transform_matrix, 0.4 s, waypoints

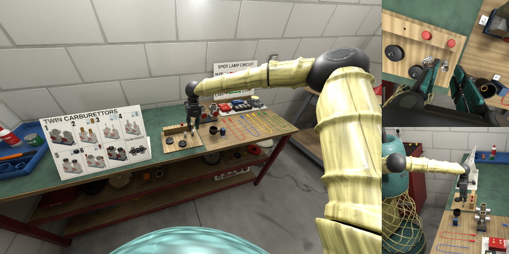R 756 25 98, 0 0 -100, 33 -94 0, 34. Camera 136 4 592, 77 4 -63, 6 -100 0
matrix: 0.944 0.330 0.003 0.756 0.330 -0.944 0.003 0.025 0.004 -0.001 -1.000 0.098; gripper: 0.034

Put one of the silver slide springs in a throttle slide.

matrix: 0.944 0.330 0.005 0.757 0.330 -0.944 0.002 0.027 0.006 0.000 -1.000 0.066
